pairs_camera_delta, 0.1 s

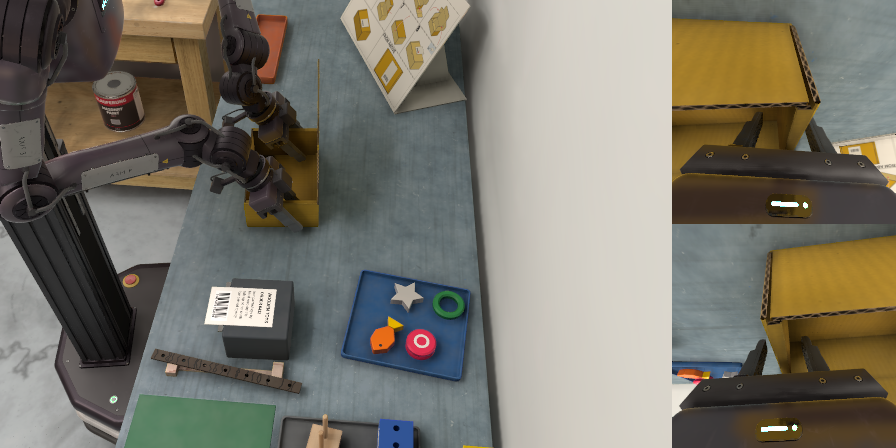R -80 -18 1299, 52 55 65, 0 -76 65, 49. L -80 -178 1441, 53 45 72, 0 -85 53, 60. Base. Camera 1020, 2 -64 -77

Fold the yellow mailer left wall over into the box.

R: position x=-5 y=-26 z=-31 rotation rx=+0.2 ry=+0.4 rz=-0.6 grip=+13 | L: position x=+0 y=-9 z=-14 rotation rx=-6.3 ry=+0.2 rz=-0.2 grip=+1 | base forward=+0 left=+0 turn_left=+0.0
